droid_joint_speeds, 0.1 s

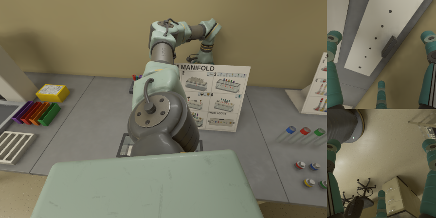R joints 163 66 -128 101 -123 153 -130, 333 -429 442, 0 0 -100, 14 -99 0, 142, tips 0 -84 145, 73 42 146, -72 42 146. L joints 113 91 -123 61 -115 96 77, 290 748 105, 0 0 -100, -73 69 0, 142, tips 0 82 146, 71 -41 146, -71 -41 146. Torso joints 417. Base. Head 86 49. Camera 29 79 600, 5 66 -75, 100 -8 0

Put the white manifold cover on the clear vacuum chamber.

[0.00, 0.00, 0.00, 0.00, 0.00, 0.00, 0.00, 0.00, 0.000, 0.000, 0.000, 0.000, 0.000, 0.000, 0.000, 0.000, 0.000, -0.28, -0.10, -0.18, -0.12, 0.49, -0.46, 0.15, 0.00, 0.000, 0.000, 0.000, 0.000, 0.000, 0.000, 0.000, 0.000, 0.000, 0.000, 0.000, 0.000, 0.00, 0.00, 0.00]
